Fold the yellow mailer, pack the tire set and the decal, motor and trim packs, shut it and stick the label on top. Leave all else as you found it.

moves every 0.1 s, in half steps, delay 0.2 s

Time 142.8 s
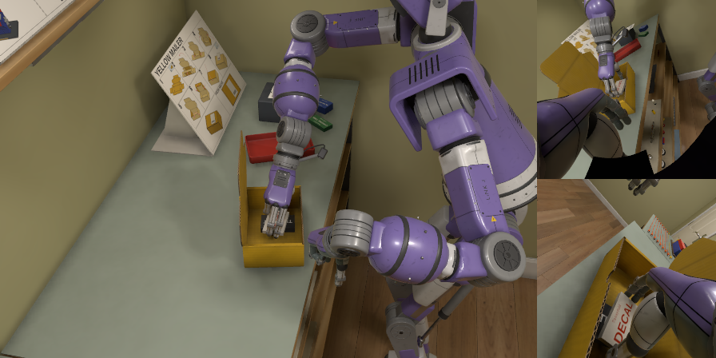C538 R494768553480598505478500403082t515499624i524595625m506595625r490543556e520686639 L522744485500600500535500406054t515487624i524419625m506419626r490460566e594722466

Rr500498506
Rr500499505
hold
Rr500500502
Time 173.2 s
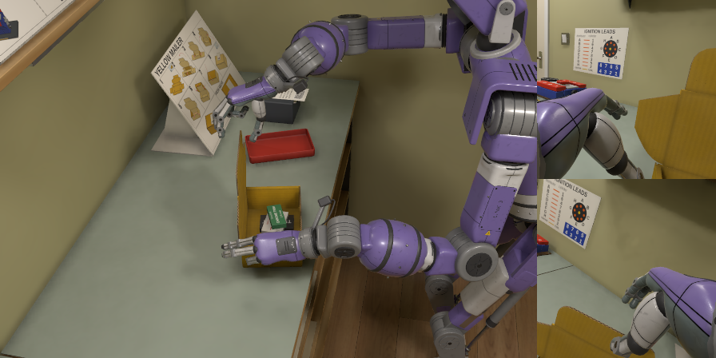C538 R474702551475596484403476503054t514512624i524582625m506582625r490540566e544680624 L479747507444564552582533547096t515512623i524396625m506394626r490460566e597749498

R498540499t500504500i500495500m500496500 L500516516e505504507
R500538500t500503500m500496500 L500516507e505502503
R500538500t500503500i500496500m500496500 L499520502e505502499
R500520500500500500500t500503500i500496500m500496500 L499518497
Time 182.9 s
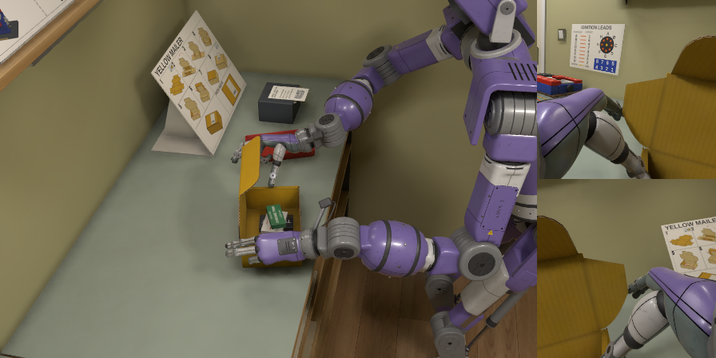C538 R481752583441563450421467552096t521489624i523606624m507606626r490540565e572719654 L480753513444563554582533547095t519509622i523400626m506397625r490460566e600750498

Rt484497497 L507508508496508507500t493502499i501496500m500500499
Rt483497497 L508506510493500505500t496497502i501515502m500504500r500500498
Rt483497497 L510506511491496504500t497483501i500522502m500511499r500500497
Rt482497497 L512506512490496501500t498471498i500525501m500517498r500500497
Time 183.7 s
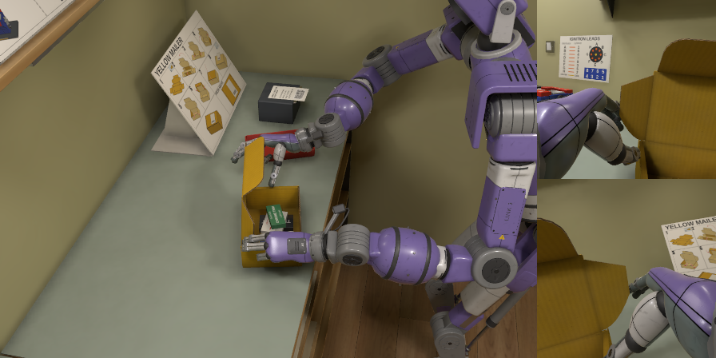C538 R480752583441563449421468552096t518489623i523606624m507606626r490540565e572719654 L485753515443562554582543537032t518469625i522420627m506424623r490460563e605749493

Lt499516499i502490499
Lt499515500i502493499
R497502501500500500500t480496495 L497500501500500500500t499516500
L499502502t499518499
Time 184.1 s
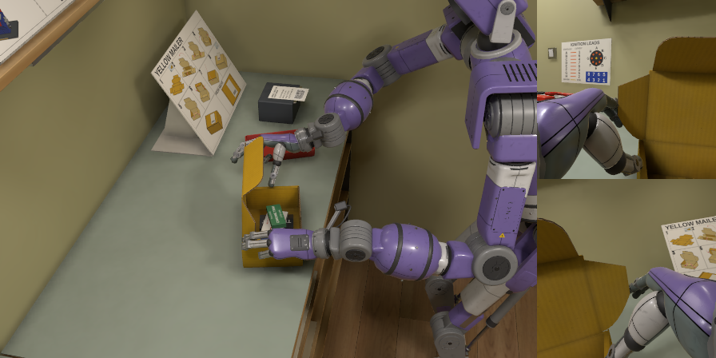C538 R480751583441563449421468552096t517488623i523606624m507606626r490540565e572719654 L486753515441564550581546537059t516485624i524410625m506412626r490460566e606750495

Rt486497496 Li500501501
R502506501t491499498 L500500500t500499500i499503501
Rt493500498 Lt500494501i498504501
Rt497500499 Li499504501
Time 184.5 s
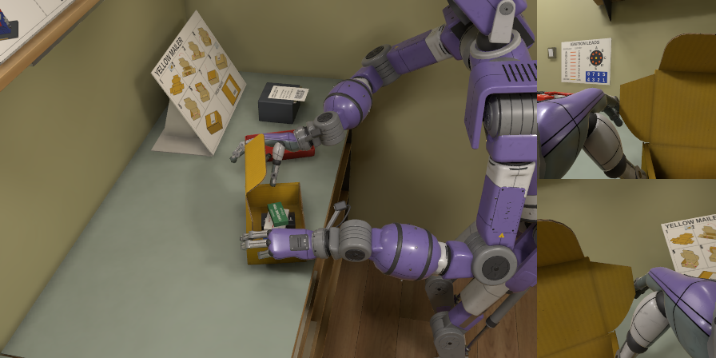C538 R480751582442563449421470553096t505486621i523606624m507606626r490540565e572719654 L485753515441564550581546537078t515502624i525407624m506411626r490460566e606750496

Rt499499500 Li499503501
Rt499500500
Rt499500500
Rt501500500 Lt500499500
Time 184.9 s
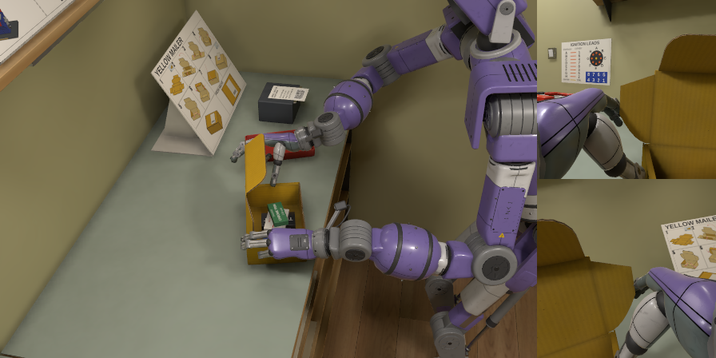C538 R480751582441563449421469553096t507486621i523606624m507606626r490540565e572719654 L485753515441564550581546537071t515497625i524410626m506411626r490460566e606750495

Rt502501500
Rt502501501 L500502496
Rt502501501 L500496493
Rt501501501 L500480493i501500500
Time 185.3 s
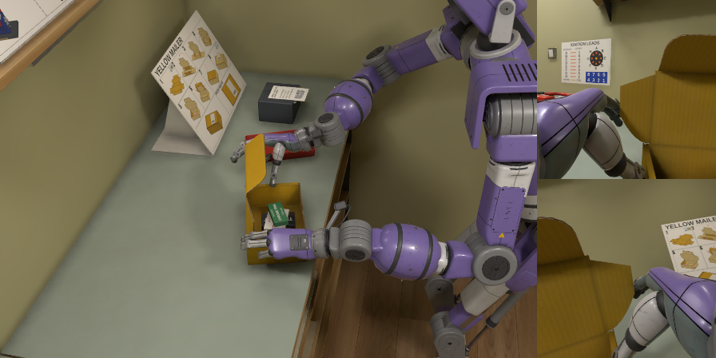C538 R480751583441563449421469553096t510486622i523606624m507606626r490540565e572719654 L485753515441564550581546537070t515496625i523411626m506411626r490460566e606750495

Rt502501501 L502470501
L507478511501498498500
Rt502500500 L512490516503496499500
L514498520503496499500
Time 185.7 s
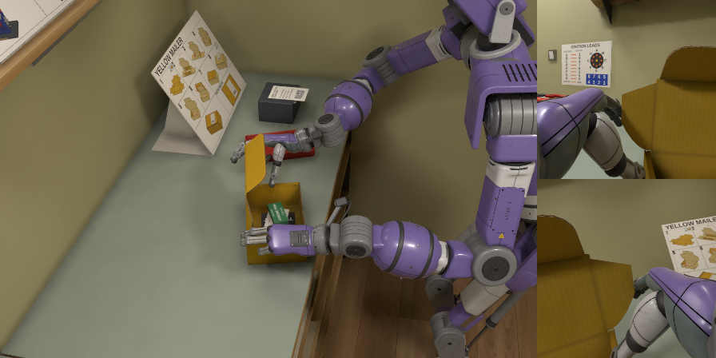C538 R480752583441563449421468552096t513488623i523606624m507606626r490540565e572719654 L486749515441564550581546537069t515496625i524411626m506411626r490460566e606750495

L512502519503496499500i500499499e513504517
Ri501500500 L508502514e508502507
L501506505
L499514502i500501500
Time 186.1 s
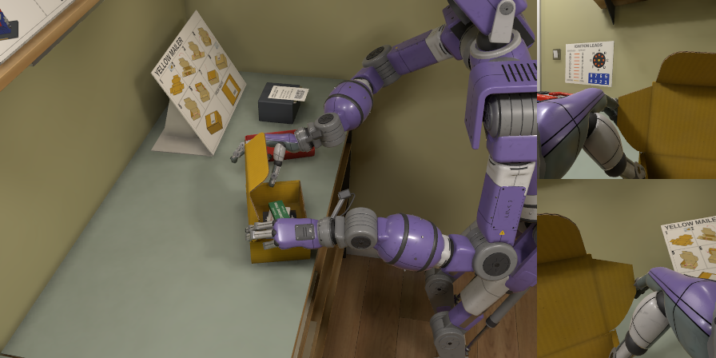C538 R480751583441563450421468553096t515488623i523607624m507606626r490540565e572719654 L488748518440563549580545540070t515496625i523410625m506411626r490460566e608751500

Ri501498501 L500522500e506496485
L501528498
L501524498
Ri501498501 L500514500i500502501
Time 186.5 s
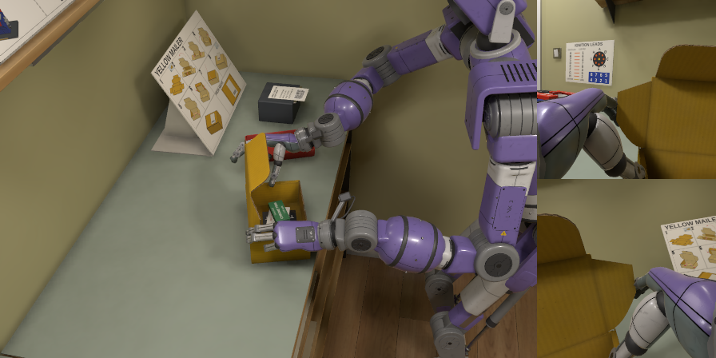C538 R480752583441563449421468553096t515488623i523607624m507606626r490540565e572719654 L488750518440563549580545540070t515496625i523409625m506411626r490460566e609751499

hold
Ri501497501 Lt497503500
Li501501500
R499502497 Lt496504500i501501500
R500506496502500501500 Lt495505499
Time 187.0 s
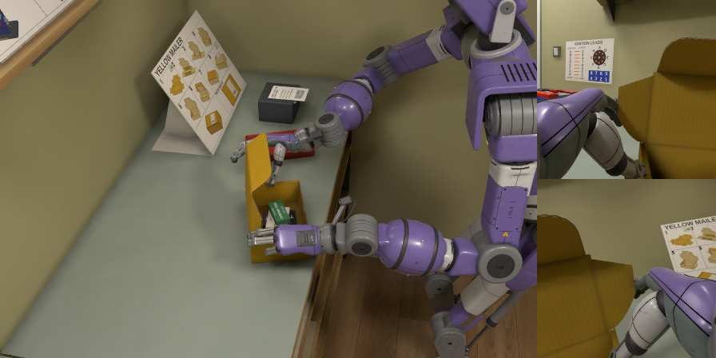C538 R480752583441563449421468553096t515488623i524605625m507606626r490540565e572719654 L489753518440563550580544540067t518493625i523411626m506411626r490460566e610750497

R501502494i501499500
R500486496
R501476498502498501500 Lt494506499
R501478505503494502500
R501488514505490503500
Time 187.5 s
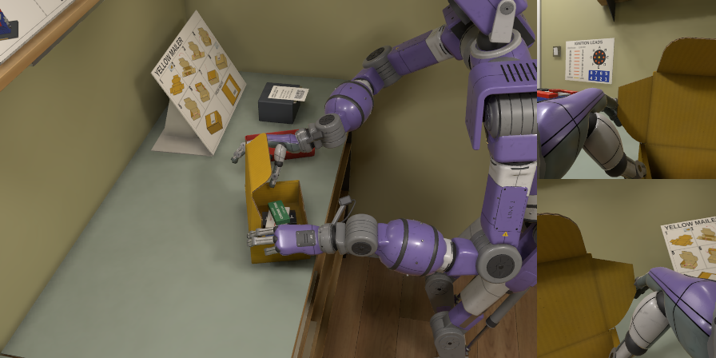C538 R481751582441563450421468553096t515488623i524605624m507606626r490540565e572719654 L489753518440563550580544540068t517494624i524411626m506411626r490460566e609751497

R501500519505488503500 Lt493506500
R501508519503490502500 Lt493507500
R500508512502494501500i499501500 L499508502
R499506506i499502500 Lt493508499
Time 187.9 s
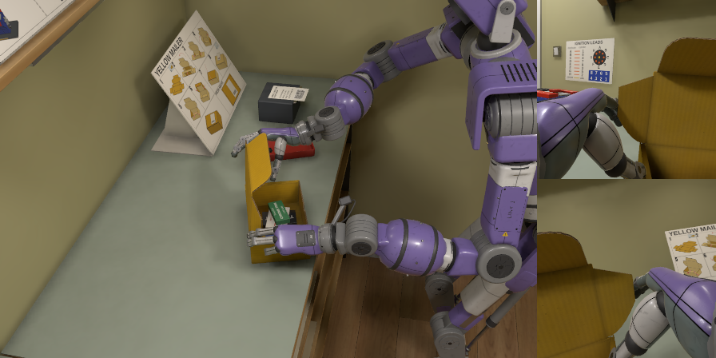C538 R481748584442563448419465547096t515488623i525604624m507606626r490540565e573717657 L489753518440563550580544540068t516494624i524411626m506411626r490460566e609751498

R499514502e500500500 Li499500500
R499522502
R499526502 Lt492509498
R501526503
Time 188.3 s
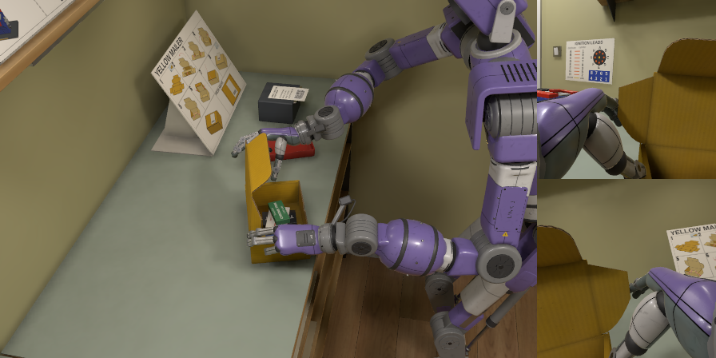C538 R481750586444563447418464545096t515488623i524606624m507606626r490540565e574716659 L489752518440563550580544540068t516494625i524411626m506411626r490460566e609751498

R500524500502500501500
Rt491500500 Lt493510498
Rt488499500 Li501500500
Rt486499499 Lt493511498i501500499
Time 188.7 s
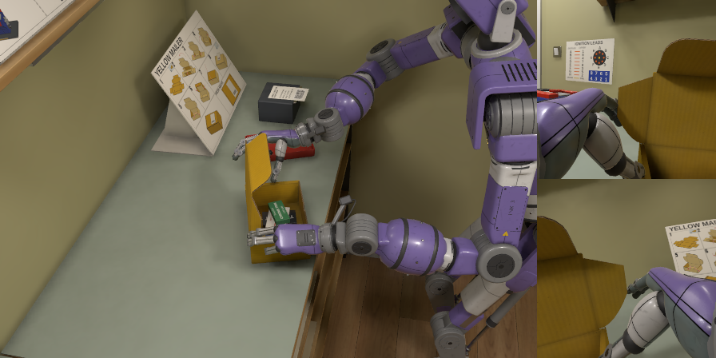C538 R481752587444563446418465545096t524489623i524605625m507606626r490540565e575717659 L489752518440563550580544540068t515494625i523411626m506411626r490460566e609750498

Rt484498499 Lt493512498i501498499m500498500
Rt482498498 L504510505498498499500t493514498i501496500m500496500
Rt481498498 L513512510500494500500t494515498
Rt480498497 L513512510i500497500e519506518
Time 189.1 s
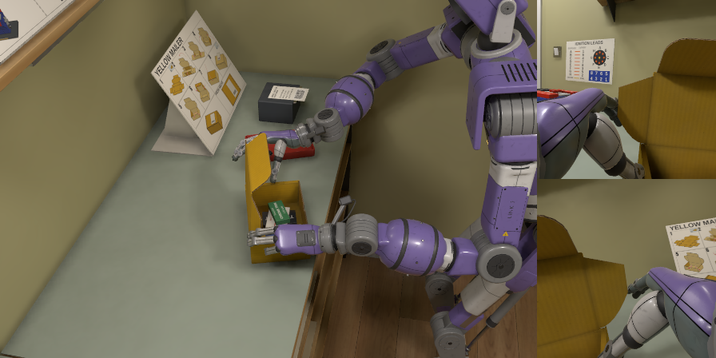C538 R481752587444563445417466545096t524490624i524605625m507606626r490540565e575717659 L489752518440563550580544540069t515495624i524411625m506411626r490460566e609751498

Rt479498497 L507512508501498498500t496518497e510502506
Rt478497497 L503512506t497519496
Rt478497496 Lt498520496i500501500
Rt477497496 Lt499519497i500502501
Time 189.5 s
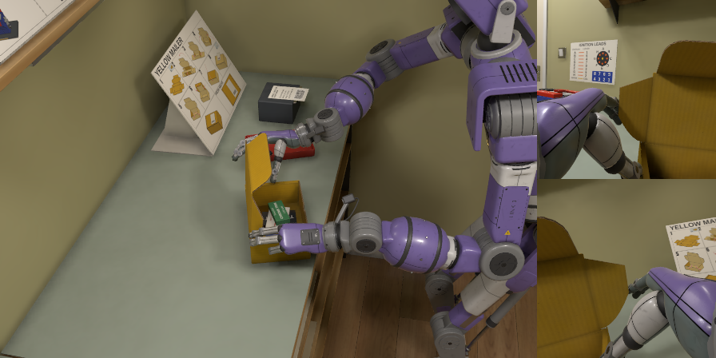C538 R481752586445563445417466545096t521489624i524605625m507606626r490540565e575717659 L491752518438562548579544543070t512492625i524406625m506407626r490460566e612751500

L502512508497500498500t502506500m500504500
R499520502t476497495 L505512512492498498500t502496501m500510500e505504515
L506510513489496496500t502494501i500501500m500512500e507504520
Rt476497495 L504508514486494496500t501493500m500512500e505504519
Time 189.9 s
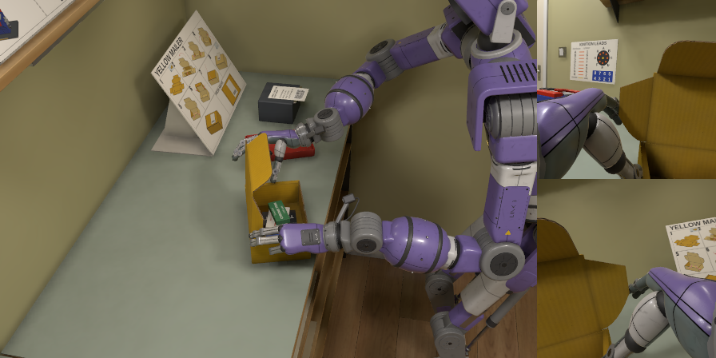C538 R481752586444562445417466545096t519489623i524605625m507606626r490540565e575717658 L491753518439563548579544543071t513493624i524406625m506408626r490460566e612751500

Rt476496494 L501506514486496496500t501500500i500502500m500505499e503502515
Rt476496494 L501506514486498496500t502488498i500510501m500505498r500500498e500502507
L501504514483500497500t502477495i500517501m500509497r500500497e498498496
Rt477495494 L501504514480504495500t503471492i499519500m500512496r500500497e494496483
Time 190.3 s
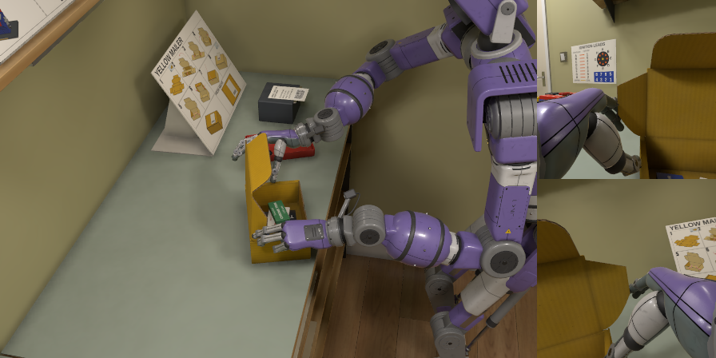C538 R481751586444562445418467546096t518489624i524605625m507606626r490540565e574717658 L493753519439568540579546542054t515483624i523405625m506422625r490460566e613752503

L500500516477508496500t502480494m500509498r500500497
Rt478495494 L499500513476512498500t502483494i500518497m499514497r500500497
L498500511484510500500t498524507i501507500m500493504r500500504
Li502504500
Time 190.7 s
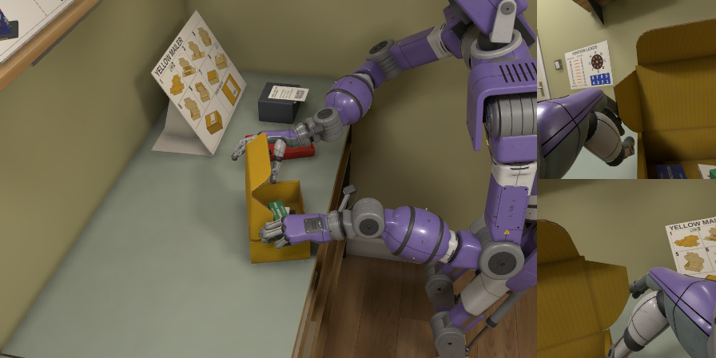C538 R481751586444562445418467546096t517488623i524605625m507606626r490540565e574717658 L493754521441574532580549533013t517456617i522421626m506433621r490460562e612751501

Rt478495494
R497502501500500500500 L497502501500500500500t499509501
Rt478494494 Lt499508501i501502500
L499502502i501501500
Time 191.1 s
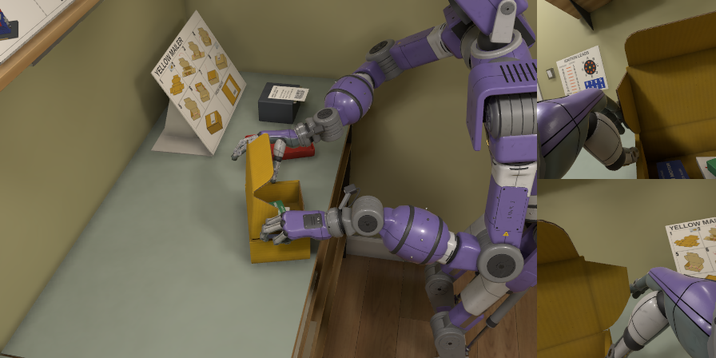C538 R481751586444562445418466546096t517488623i524605625m507606626r490540565e574717658 L493754522442576529581552527031t516473623i523427625m506427625r490460566e611751498

Rt492498498 Lt500502500
R502508501t494500499 Lt500499500
Rt496501499 Lt500499500
Rt495502500 L500500504493506500500i500499500
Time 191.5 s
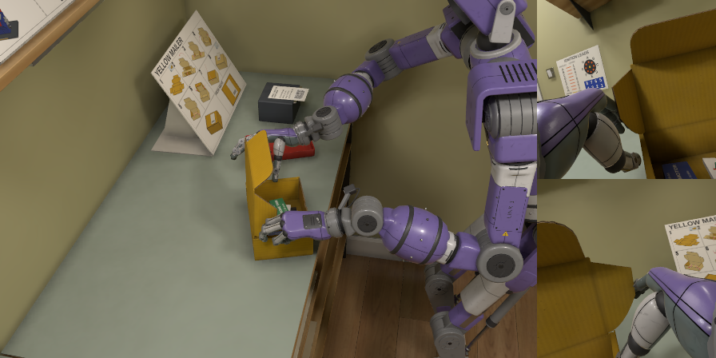C538 R480750586445562444417468547096t505484620i523605625m507606626r490540565e574717658 L493754522442576529582551527038t515481624i524428625m506427625r490460566e611751498

Rt497502500 L498500511480518502500
Rt499502501 L497500512477520503500
Rt501503501i501502500 L498502508486512501500
Rt502503501 Li500499500
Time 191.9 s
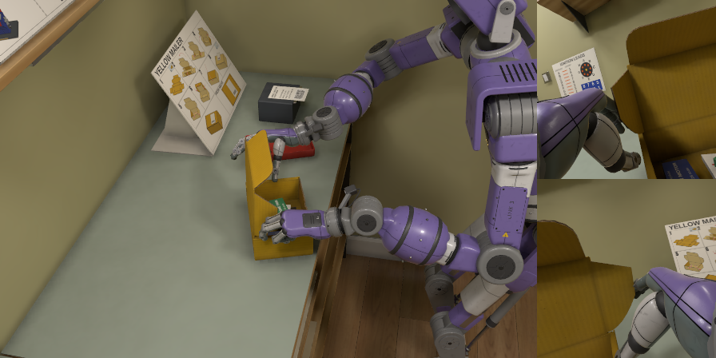C538 R481751586445562445417468546096t507485621i523605624m507606626r490540565e574717658 L493754523443578527582554519038t515480624i524428625m506427625r490460566e610750495

Rt502503502
Rt502502501 L499500502i500499500
Rt503502501
Rt503501501i501499501 Li501499501
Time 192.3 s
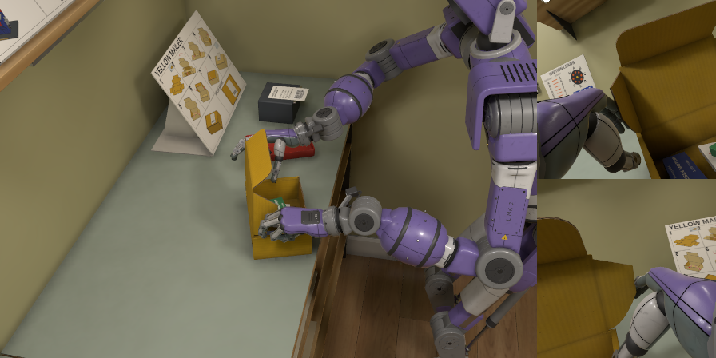C538 R481751586445562445417467546096t510487622i524607623m507606626r490540565e574717658 L493754524444579525583555511038t515480624i523427625m506427625r490460566e609749491

Rt503500500i501498501
L500498500t500504500i501494500m500496500
Ri501497501 L500488500t500507500i501490500m500493500
Ri500497501 L502478501i501490500
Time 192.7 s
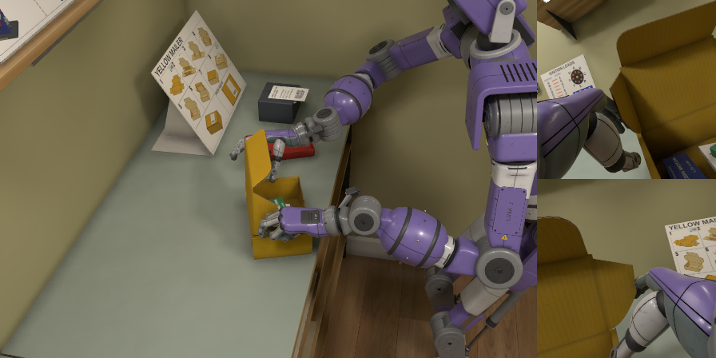C538 R480751586444562445418467546096t514489623i524608623m507606626r490540565e575717658 L493754524444579525583555512038t515480624i523427626m506427625r490460566e609749491

Ri500497501 L502474504504496500500i501493500
L503480506512486500500
L506488513522474499500e516520576
L510500515526468499500i500501499e521518579
